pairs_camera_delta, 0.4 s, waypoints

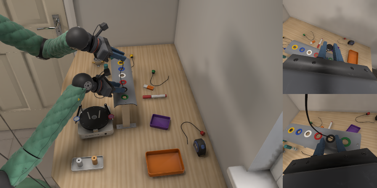R -101 -31 1265, 69 7 72, 55 60 -59, 34. L -82 -163 1135, 77 23 59, 30 68 -67, 20. Base. Camera 1078, 1 -71 -71

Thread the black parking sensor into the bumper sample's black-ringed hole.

R: position x=-40 y=+42 z=-76 rotation rx=+0.3 ry=+0.1 rz=-0.1 grip=-15 | L: position x=-4 y=+17 z=+17 rotation rx=-0.2 ry=+4.9 rz=+5.0 grip=-20 | base forward=+0 left=+0 turn_left=+0.0
